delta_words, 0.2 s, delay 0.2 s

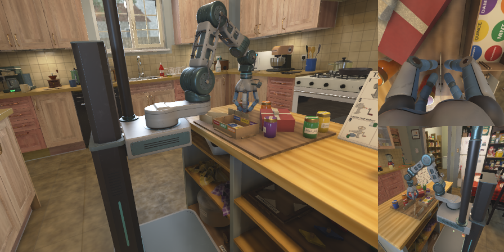R 288 279 1064, 0 100 0, -94 0 35, 29, tips 0 -24 157, 24 0 157, 0 24 157, -24 0 157. Base. Camera 365, -2 32 95, 100 6 0

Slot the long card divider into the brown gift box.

R right 2 down 11 tipaway 0 close 9t500504500i495500500m500496500r504500500 B500500500
